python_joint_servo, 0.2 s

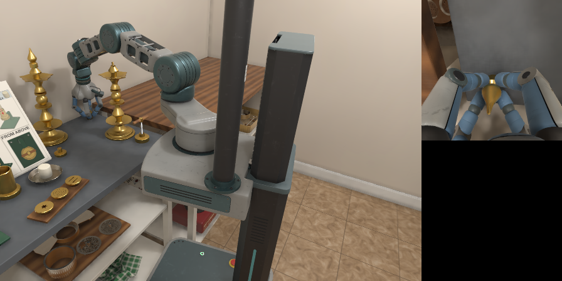R joints 44 -28 68 55 9 50 -57, 697 -299 -12, 9 -13 -99, 83 56 0, 21, tips 0 -19 158, 20 0 158, 0 22 158, -23 0 158. Torso joints 593. Base. Camera -184 729 579, 24 -84 -49, -95 -30 6
arm.servo_j([0.768, -0.495, 1.183, 0.959, 0.154, 0.874, -0.995])
arm.gripper.move(0.021)
arm.move_thumb(0.000, -0.019, 0.158)
arm.move_index(0.020, 0.000, 0.158)
arm.move_middle(0.000, 0.022, 0.158)
arm.move_ring(-0.023, 0.000, 0.158)
torso.move(0.593)
base.move(0.000, 0.000, 0.000)

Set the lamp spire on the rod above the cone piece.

arm.gripper.move(0.004)
arm.move_thumb(0.000, -0.005, 0.151)
arm.move_index(0.002, 0.000, 0.148)
arm.move_middle(0.000, 0.006, 0.149)
arm.move_ring(-0.005, 0.000, 0.149)
